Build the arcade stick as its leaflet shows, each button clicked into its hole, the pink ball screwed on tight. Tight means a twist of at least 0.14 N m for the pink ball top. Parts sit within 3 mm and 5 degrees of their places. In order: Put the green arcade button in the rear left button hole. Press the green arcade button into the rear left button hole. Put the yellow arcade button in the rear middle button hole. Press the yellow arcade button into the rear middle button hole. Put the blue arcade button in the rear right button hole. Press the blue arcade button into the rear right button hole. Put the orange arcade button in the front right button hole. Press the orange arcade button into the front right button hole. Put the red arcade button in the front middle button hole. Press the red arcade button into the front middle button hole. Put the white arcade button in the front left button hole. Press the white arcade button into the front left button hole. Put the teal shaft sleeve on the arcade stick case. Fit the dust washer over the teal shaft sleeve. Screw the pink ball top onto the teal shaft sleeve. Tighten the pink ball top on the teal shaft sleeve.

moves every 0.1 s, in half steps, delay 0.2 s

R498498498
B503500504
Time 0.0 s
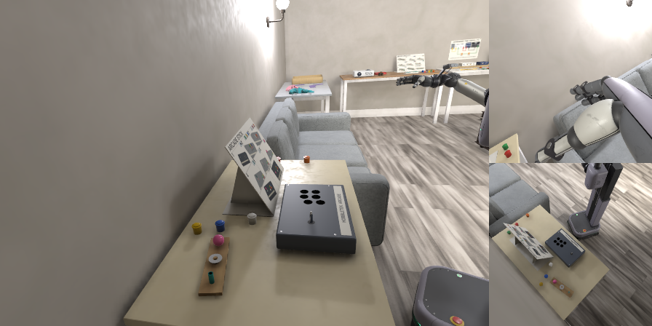C521 R698552612406521473468477592081t513490603i518589604m503590605r489590602e793586557

B511499514
B522498527
B533497541
B543497554
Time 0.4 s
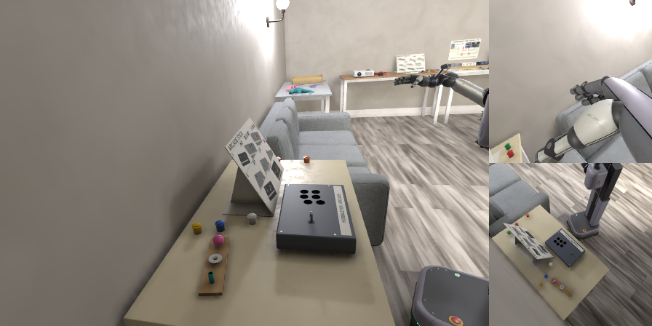C521 R690551613407521469465477591081t513490603i518589604m503590605r489590602e787586563

B551497564
B557497571
B561497575
B562497578
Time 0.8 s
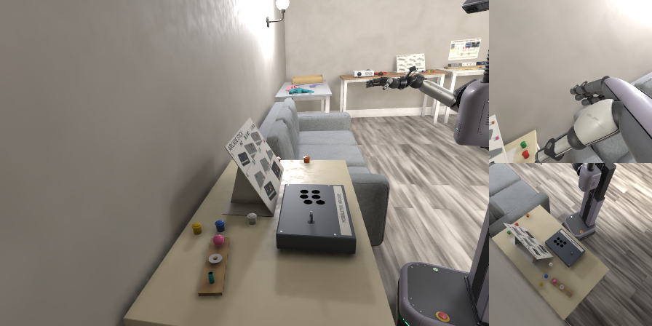C521 R651551617414521453449477583081t513490603i518589604m503590605r489590602e755586584

B561497577
B558497573
R501498496 B553497567
B546498558
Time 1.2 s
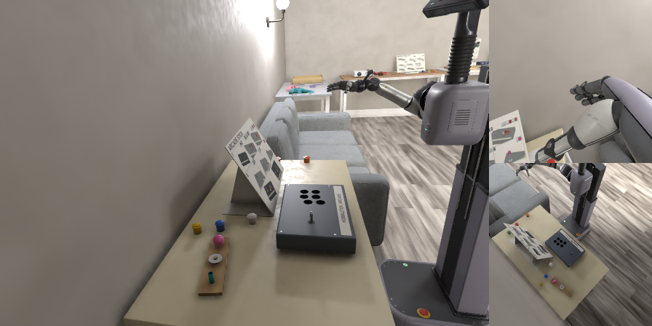C521 R601552611427521436432477570081t513490603i518589604m503590605r489590602e711586602

B538498547
B527498534
B516498520
hold
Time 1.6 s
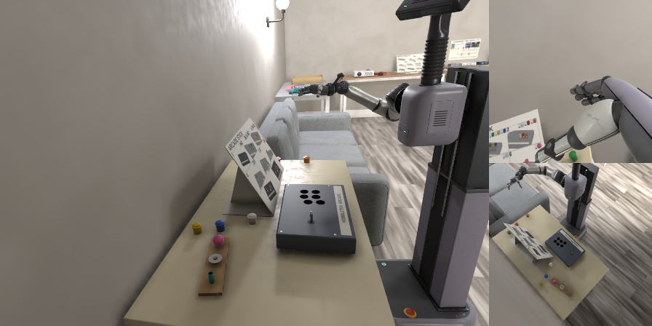C521 R570552601437521426423477559081t513490603i518589604m503590605r489590602e680586608

hold
hold
hold
hold
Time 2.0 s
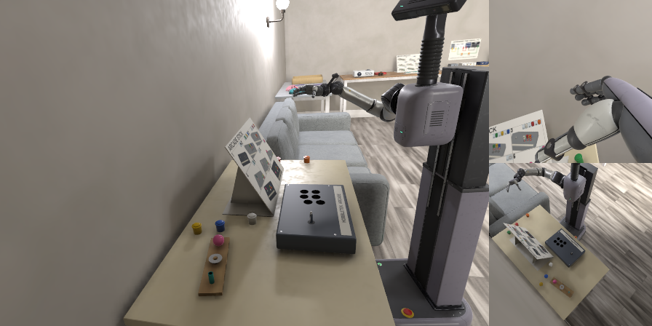C521 R569551600437521425422477559081t513490603i518589604m503590605r489590602e678586608

hold
hold
hold
hold
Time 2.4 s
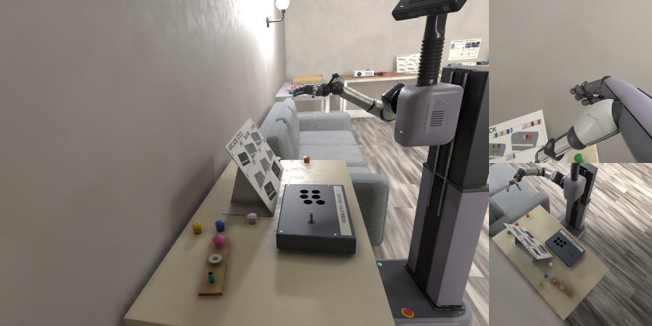C521 R568551600437521425422477559081t513490603i518589604m503590605r489590602e678586608

Ri501500500r500487501
Ri502500500m501500500r500463494
Rm502500500r502448471
Rr502459456
Rr502483464
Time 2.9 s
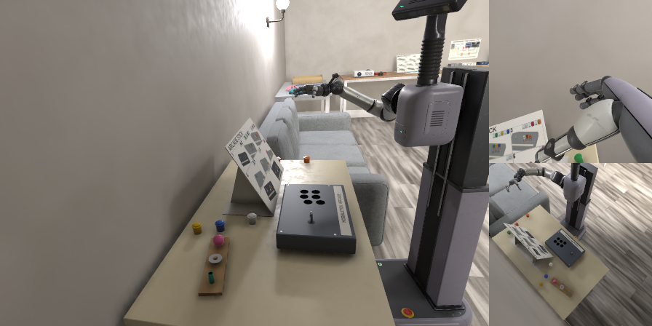C521 R568551600437521425422477559081t513490603i519589604m504590605r489563600e678586608

Rr501496483
Rr500499494
R499500497t500502501i500496501m500498500r500500496
R484514496503500497500t500511501i500486501m500489500
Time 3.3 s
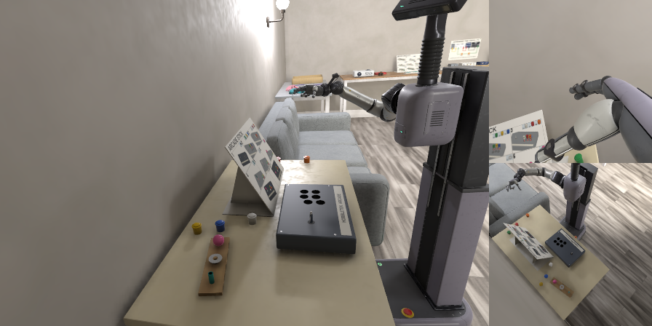C521 R568551600437521425422477559081t513489603i520589604m505590605r492534559e678586608

R465534495507500492500t500511501i500486501m500488500
R440560493512498486500t500513500i500489500m500488500
R421580492517498479500t500511500i500491500m500488500
R408592493522498477500t500506500i500496500m500490500
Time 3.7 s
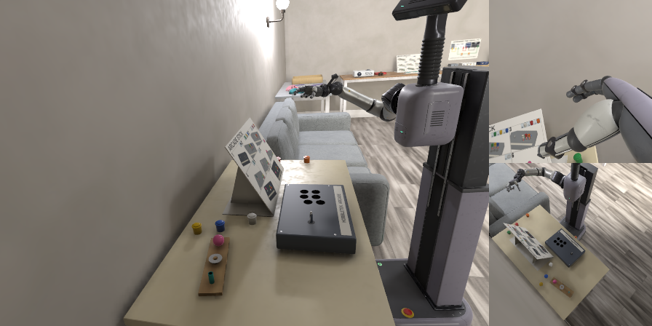C521 R566554600438524425422477558065t513500605i520575606m505579605r491534556e676584610

R404600491527498472500t500506500i500496500m500495500
R402602491527498470500t500504500i500499500m500499500
R401602490530498469500t500513499i500494499m500496499r500500498
R401602490530498469500t500501500i500499500m500499500r500500499
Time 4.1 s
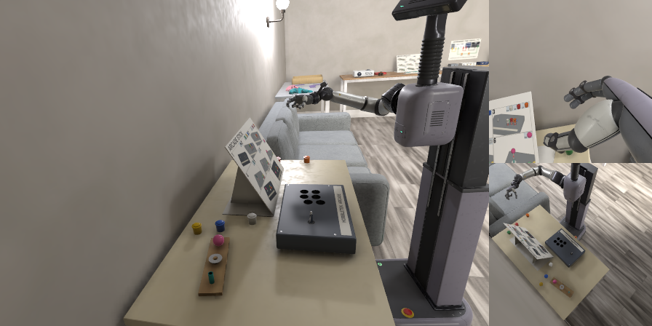C521 R552569599443539428418481554048t513509604i520569606m505569605r491534556e667574615

R400602492531498467500t500499500
R400602492531498467500r500500501
R399602494531498467500
R398602491530498469500
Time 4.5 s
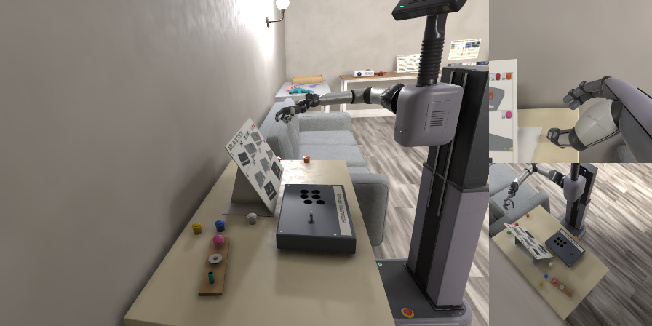C521 R537585598453559434414488550042t513512604i520567606m505568605r491534555e650555618

R397604488529498471500
R398604485526498472500
R405604483523498475500
R424596480519498480500
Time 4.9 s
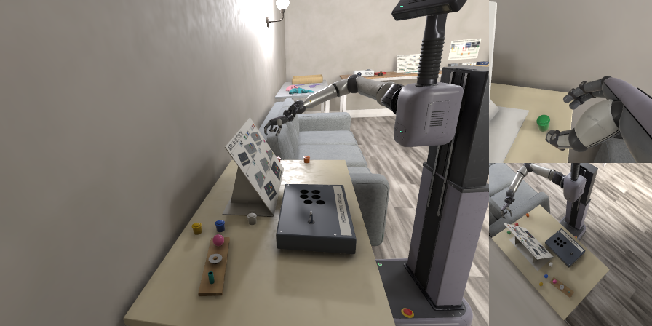C521 R522602598465575444412495548044t513511604i520568606m505568605r491534556e626546611

R448582479514500486500
R471558482
hold
R496512494
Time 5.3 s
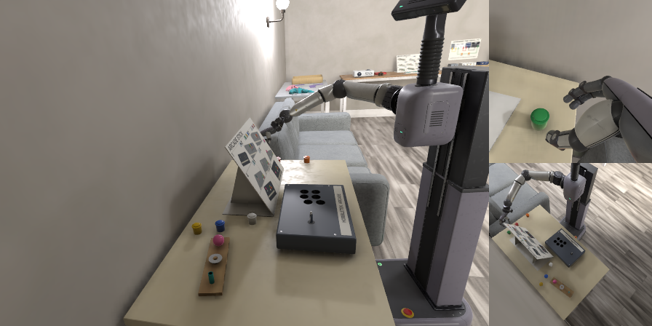C521 R511617596475584452411500546044t513511604i520568606m505568605r491534556e611552603

R499502497501500498500
R501500498
hold
hold
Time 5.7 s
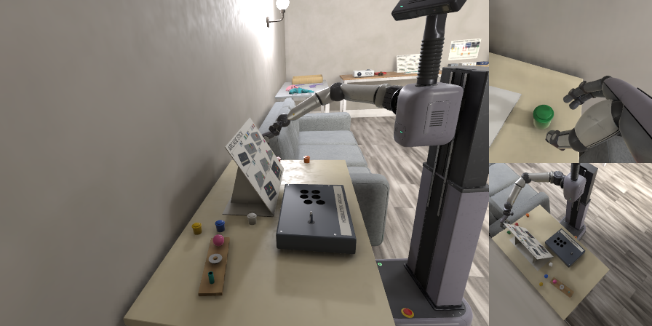C521 R510619595475585453412500547044t513511604i520568606m505568605r491534556e610553602

hold
hold
R503496499
R503494497
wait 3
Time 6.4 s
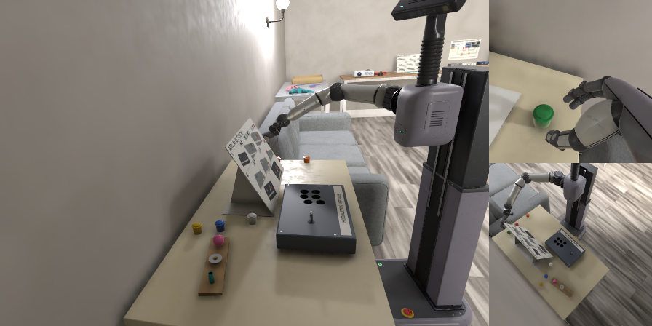C521 R510619595476585453412501547044t513511604i520568606m505568605r491534556e610553602

hold
R489512491
R477524482
R470542473
R472550469t500505500i500496500m500496500
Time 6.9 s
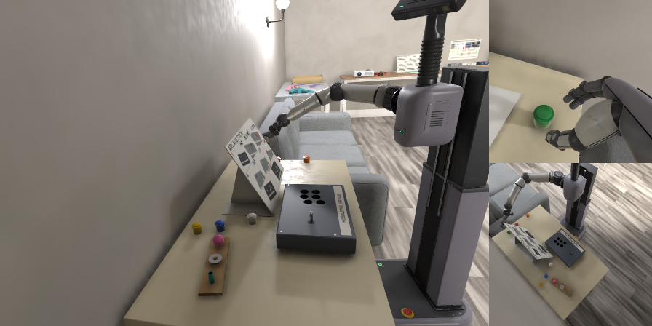C521 R509620595476585453412501547044t513511604i520568606m505568605r491534556e609554601

R478550469i500495500m500495500
R485542474t500505500i500495500m500495500
R492526482t500504500i500494500m500495500
Rt500504500i500494500m500495500
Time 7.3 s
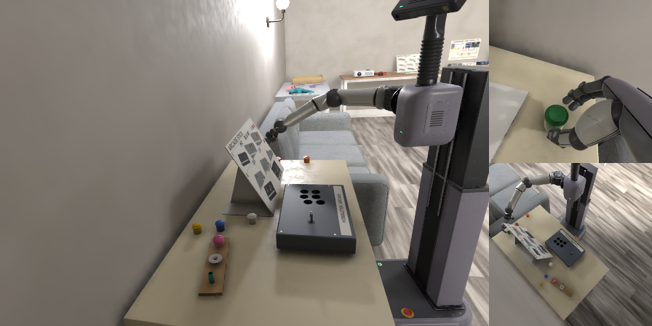C521 R504628590476585453412501547035t513516604i520563606m505563605r491534556e604560596

Rt500504500i500494500m500495500
R502500496t500504500i500494500m500495500
Rt500499500i500494500m500495500
Rt500503499i500498499m500499499
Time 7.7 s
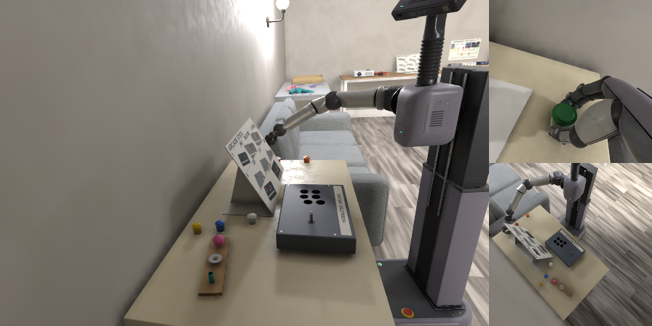C521 R504630589476585453412501547026t513519605i520557606m505558606r491534556e603562595

Rt500510498i500496498m500498498r500500498
Rt501516496i499495498m500496498
Rt501516496i499494498m500495498r500500497
Ri499493498m500494498e507510505
Rt501513497m500493498r500500498
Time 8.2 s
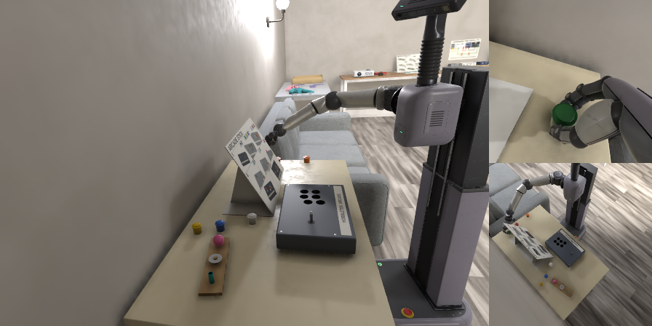C521 R504630589476585453412501547023t513520604i520556605m505557605r491534554e603562595

Rr500500498e511522509
R503494499r500500498
R504478500e517506516
R512454496t501514497r500500498e520482525
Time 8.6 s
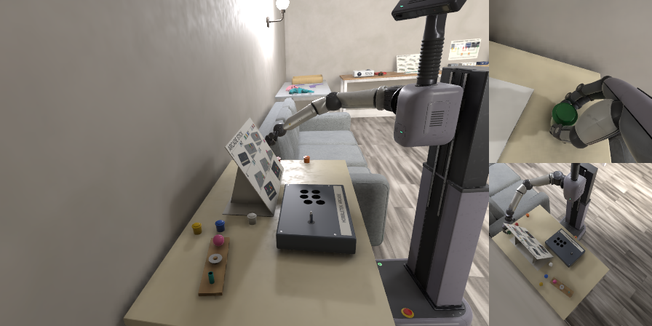C521 R504630589476585453411501547023t513520604i520555605m505557605r491534551e604564596

R538432492502502501500
R570418483
R600418476r500501498
R621424467500502500500
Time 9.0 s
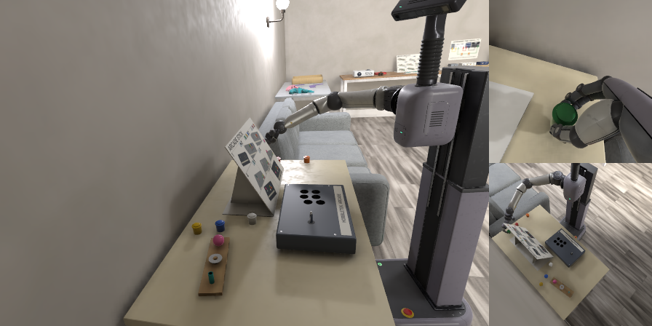C521 R506624589475585453412500547023t513520604i520555605m506557605r491534549e609557601

R624434449501502498500
R618440427501504498500
R600450402r500501499
R582458382501504498500e538502518
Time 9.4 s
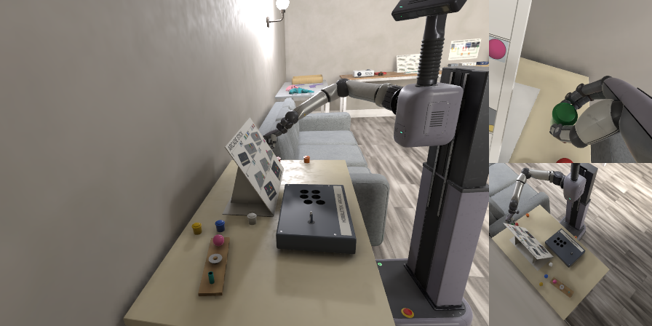C521 R523612584475585455412500548023t513520604i520555605m506557605r491535547e625548611

R565468367503504499500
R552478357
R539484352503504499500
R529490350
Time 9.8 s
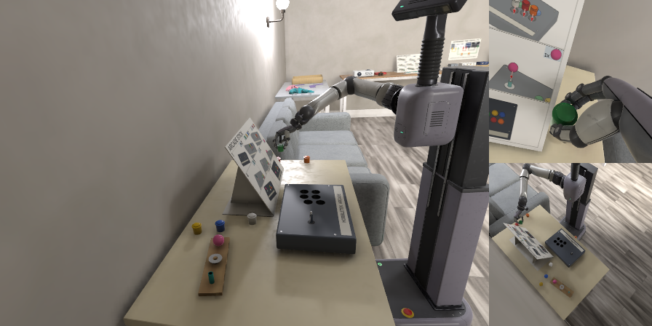C521 R536606566475586456414500550023t513520604i520555605m506557605r491536547e628548612

R523494347501504498500e409480442
R519498348e401482425
R515500346503502499500e397486413
R511502345503502499500e398486400
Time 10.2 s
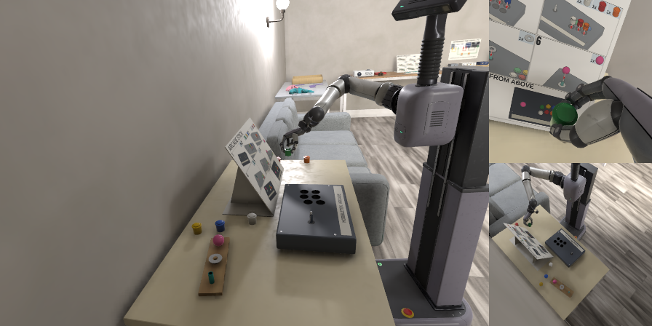C521 R540605544474587457415500552023t513520604i520555605m506557605r491536547e615544605

R511502345503504499500e401494389
R508502346
R511504345501504498500
R510502347503504499500
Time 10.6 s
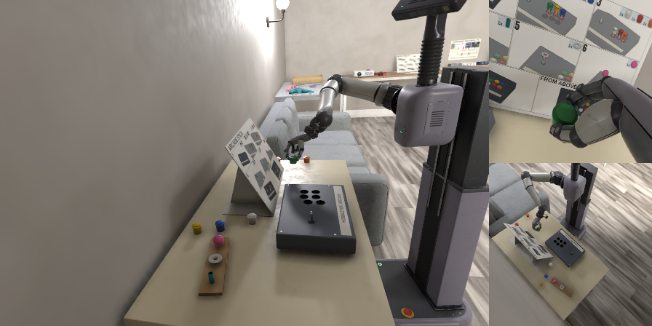C521 R542605520474588459416500553023t513520604i520555605m506557605r491536547e600542589

R511502345
R511502345503504499500
R511504345e464518354
R510504347e476522357
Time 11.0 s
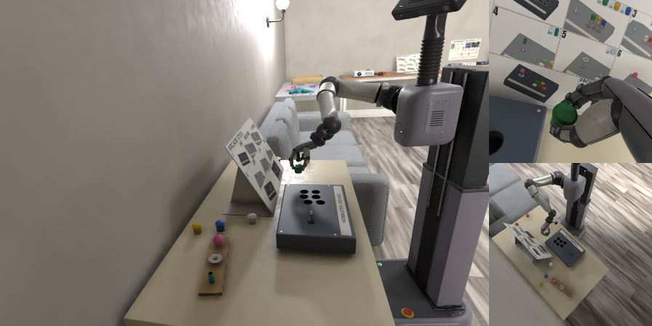C521 R543606497474588461417500555023t513520604i520555605m506557605r491536547e589542567

R511506351500502500500t502514496e487528361
R510508359500502500500e497530363
R509520387
R507530419500502500500
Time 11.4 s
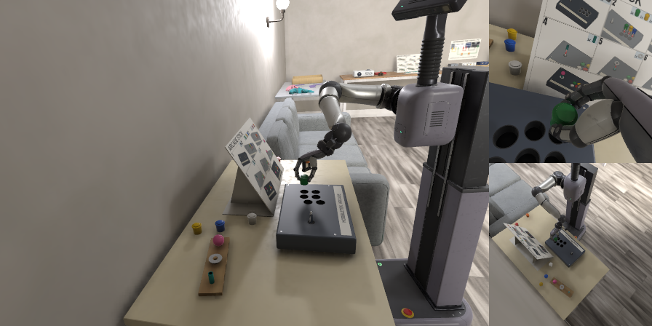C521 R544607473474589462418500557023t513521604i520555605m506557605r491536547e586546545

R505530455
hold
hold
hold
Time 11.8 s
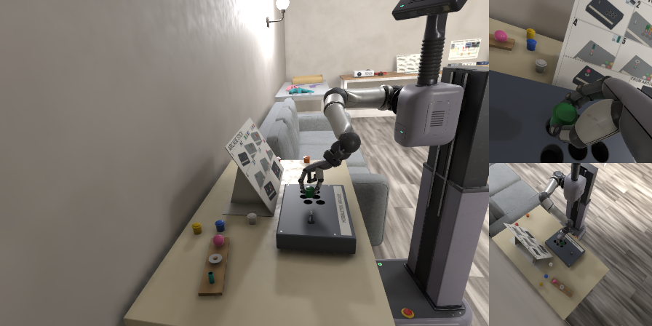C521 R545611461474589462418500557023t514521604i520555605m506557605r491536547e587550535

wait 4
R500500500
hold
hold
hold
R500508504498500499500
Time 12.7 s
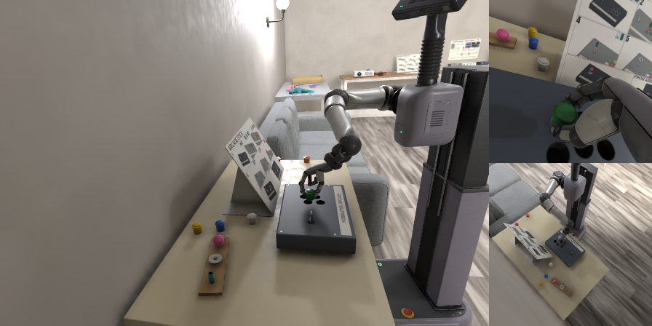C521 R545612460474589462418500557023t514521604i520555605m506557605r491536547e587551534

R499516508496500498500
R496520509
R495516507
R496514505
R496510505
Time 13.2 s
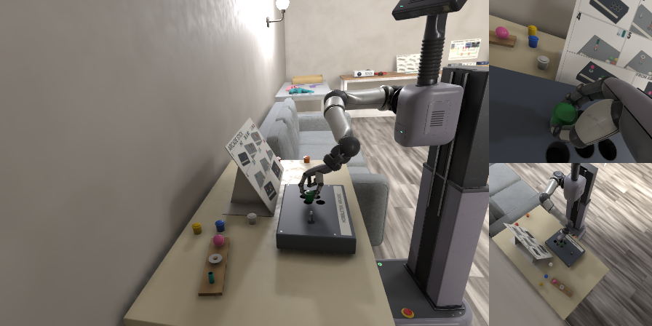C521 R544614461474588461418502557023t514521604i520555605m506557605r491536547e587552535

R498510504
R499508502
R500508500
R501506498
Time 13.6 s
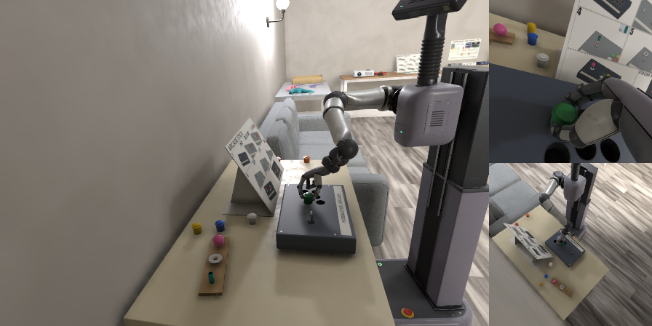C521 R543616462475588461418502557023t514521604i520555605m506557605r491536547e586553536

hold
hold
hold
Rt500511498i499495499m500495499
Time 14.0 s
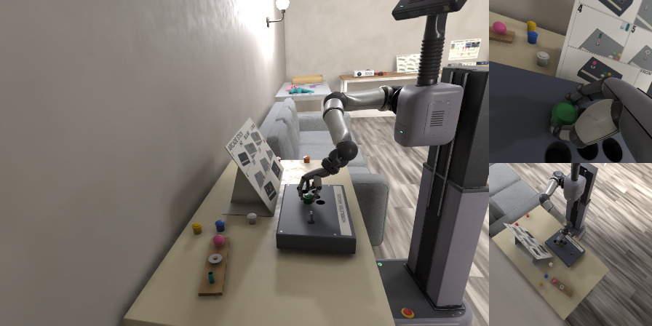C521 R543617462474588461418502557023t514520604i520555605m506557605r491536547e587553535

Rt500504500i500498500m500498500
Rt500499500i500501500m500501500
Rt500498500i500502500m500502500
Rt500497500i500503500m500504500
Rt500496500i500504500m500505500
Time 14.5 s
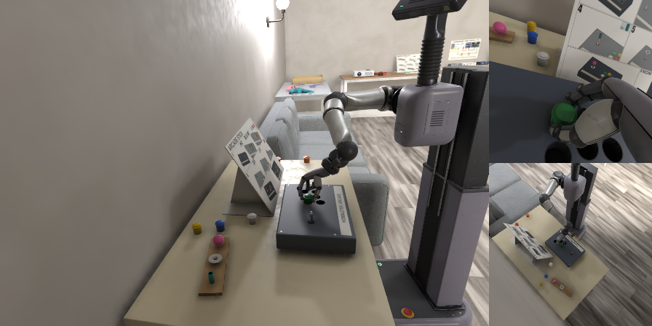C521 R543617462474588461418502557027t513518605i520557605m506558605r491536547e587553535

Rt500496500i500506500m500506500r500499504
R502500501t500498500m500506500
Rm499505500r500499504
Rt499500500r500499505
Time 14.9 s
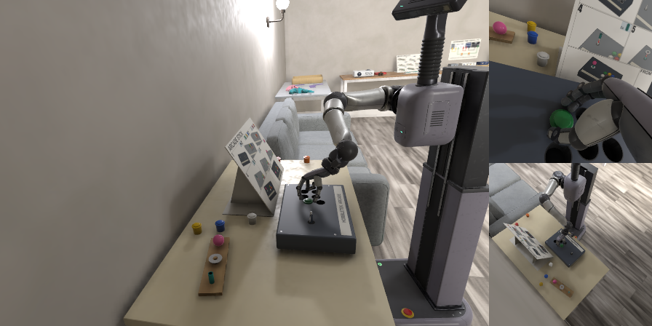C521 R543617462474588461418502557036t513515605i520563605m506564605r491535549e587553535

R500498500m499502501
R503486499498500499500r500499504
R504474495496498498500m500501501
R514470486494496500500m500499500
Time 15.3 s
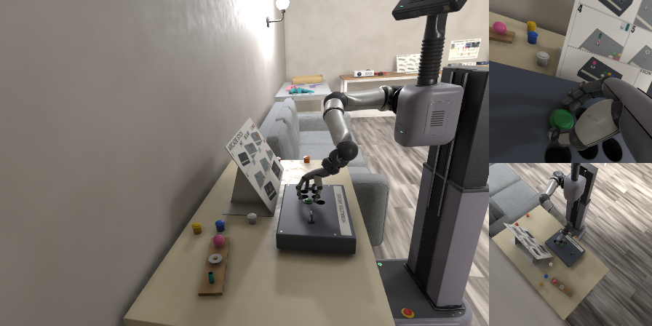C521 R543617462474588461418502557038t513514605i520564605m505566605r492534554e586553536

R523474479492494499500
R527490476m500498500
R524504477494496498500
R518514483
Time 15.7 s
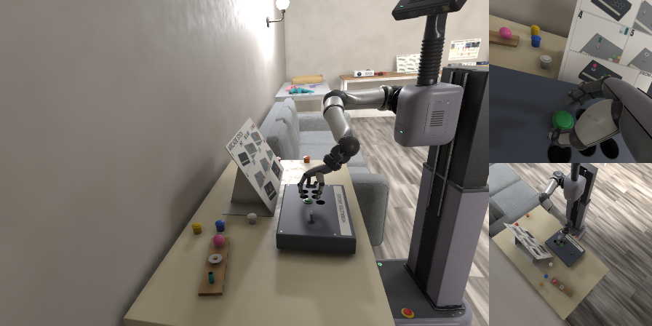C521 R546613460476587457417504556037t512514605i520564605m505565605r492533556e587551536

R510520491
R503520497
R503522499
R503522499
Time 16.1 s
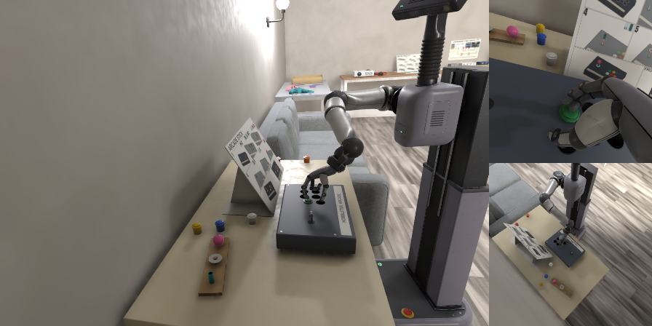C521 R548614458476586455416505555037t512514605i520564605m506564605r492533556e587552535

hold
hold
hold
R501488498
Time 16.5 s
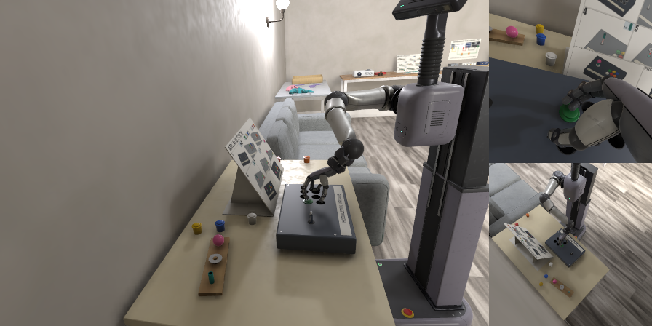C521 R548615458475586456416504555037t512514605i520564605m506564604r492533556e587553535

R501460498m498501503
R500432500
R499410502e501458518
R501410503m500499499e502462516
R502422501
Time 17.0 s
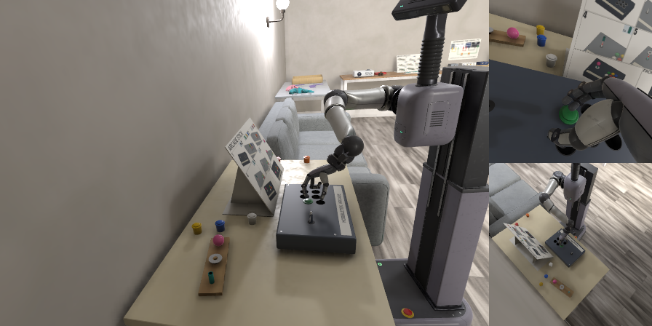C521 R548609458477587455416506555037t512514605i520564605m505565606r492533556e587548536

R501448498m501500499
hold
hold
hold
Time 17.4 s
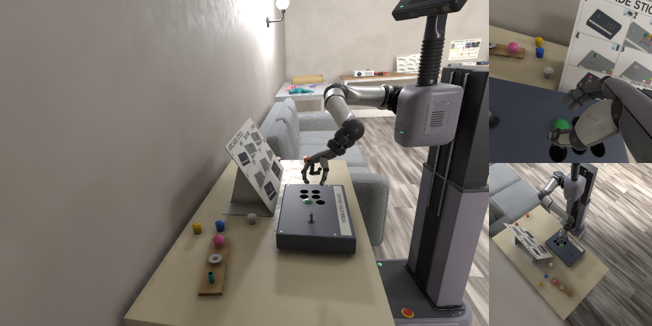C521 R548598458477586455416506555037t512514605i520564605m505564605r492533556e587544538

R502498501
hold
hold
B501504501
B504510502
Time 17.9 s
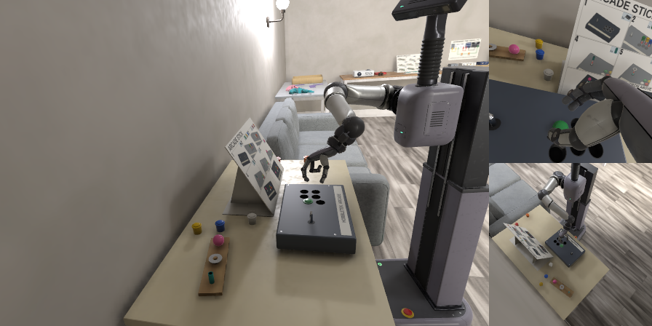C521 R548598458477587455416506555037t512514605i520564605m506564605r492533556e587544538

B507518504
B509526505
B511534507
B514541508
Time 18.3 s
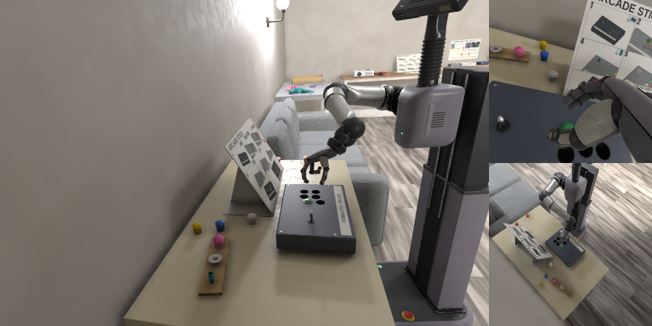C521 R545597451477586455416506554037t512514605i520564605m506564605r492533556e584544530

B516547509
B518552510
B519557512
B521561513
